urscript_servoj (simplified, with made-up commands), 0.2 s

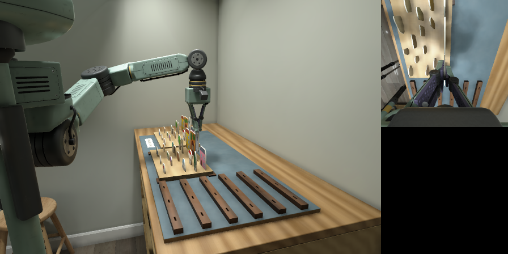R joints -35 109 78 94 70 100 72, 713 -134 165, 0 0 -100, 71 -70 0, 2. Torso joints 618. Base. Camera -54 -545 369, 84 49 -23, 50 -87 -1
servoj([-0.6066, 1.9009, 1.3689, 1.6430, 1.2219, 1.7423, 1.2524])
rq_move(251)
set_torso([0.618])
set_base([0.000, 0.000, 0.0000])

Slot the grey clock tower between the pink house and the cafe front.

servoj([-0.6127, 1.8731, 1.3942, 1.6766, 1.2491, 1.7102, 1.2392])
rq_move(255)
set_base([0.000, 0.000, 0.0001])
